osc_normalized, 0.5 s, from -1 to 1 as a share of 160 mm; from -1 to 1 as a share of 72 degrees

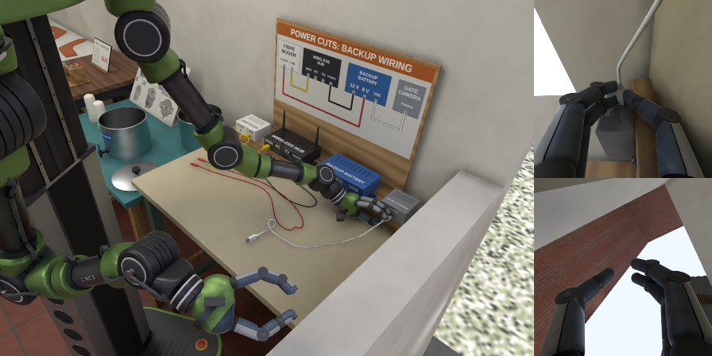R 531 -203 324, 93 35 -8, -26 81 53, 22, tips 0 -20 146, 12 19 147, -12 19 147. L 723 364 55, 93 -36 7, 13 13 -98, 3, tips 0 7 144, 12 -14 146, -12 -11 147. Base. Camera 593 -575 865, -20 77 -61, 96 27 2

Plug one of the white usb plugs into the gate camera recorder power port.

[0.001, -0.004, -0.001, 0.000, 0.000, 0.000, 0.65, 0.000, 0.000, 0.000, 0.000, 0.000, 0.000, 0.000, 0.000, 0.000, 0.020, 0.039, -0.003, 0.002, 0.002, 0.009, 1.00, 0.000, -0.020, -0.013, 0.000, 0.019, -0.007, 0.000, 0.019, -0.013, 0.000, 0.000, 0.000]
